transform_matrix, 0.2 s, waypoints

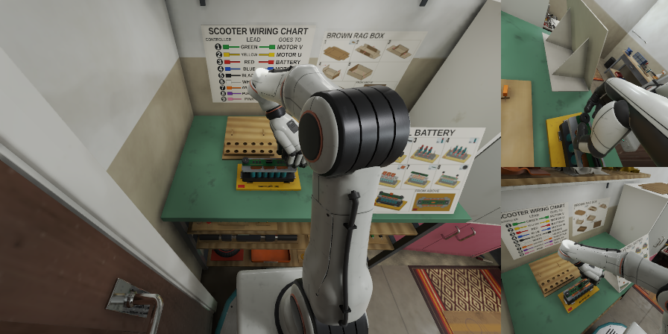R 511 -30 96, -2 -1 -100, -71 -70 2, 15, tips 24 41 155, 25 92 156, 9 61 104, -14 58 92, -31 57 81. Base. Camera 20 153 635, 66 -4 -75, -5 -100 0
matrix: 0.703 -0.711 -0.021 0.511 -0.711 -0.703 -0.007 -0.030 -0.009 0.020 -1.000 0.096; gripper: 0.015; thumb: 0.024 0.041 0.155; index: 0.025 0.092 0.156; middle: 0.009 0.061 0.104; ring: -0.014 0.058 0.092; little: -0.031 0.057 0.081
base: 0.000 0.000 0.000

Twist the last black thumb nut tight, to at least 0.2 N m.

matrix: 0.947 -0.322 -0.008 0.510 -0.322 -0.947 -0.015 -0.030 -0.002 0.017 -1.000 0.097; middle: 0.009 0.062 0.105; ring: -0.014 0.057 0.094; little: -0.030 0.056 0.082
